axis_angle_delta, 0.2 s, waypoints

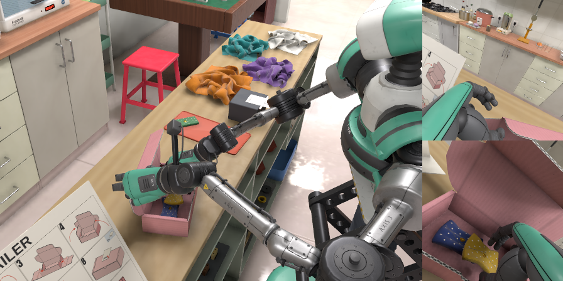R 552 0 36, 8 1 -100, 100 -3 8, 48, tips 15 14 124, 24 76 126, 6 77 126, -10 41 64, -22 39 58. L 622 157 203, 26 -71 -65, -91 -40 8, 40, tips 15 -19 124, 24 -74 125, 6 -74 125, -10 -40 66, -21 -39 60. Base. Camera 410 885 873, 5 -80 -59, -99 -10 5

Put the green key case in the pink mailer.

right position: -0.2 0.0 0.1; rotation: 0.13 0.66 -0.74 0.2; gripper: 4.6; thumb: 0.0 0.1 0.0; index: -0.1 0.1 0.0; middle: 0.0 0.1 0.0; ring: 0.0 0.0 0.1; little: 0.0 0.0 0.1
left position: 0.0 0.0 0.0; thumb: 0.0 0.0 0.0; ring: 0.0 0.0 0.0; little: 0.0 -0.1 0.0
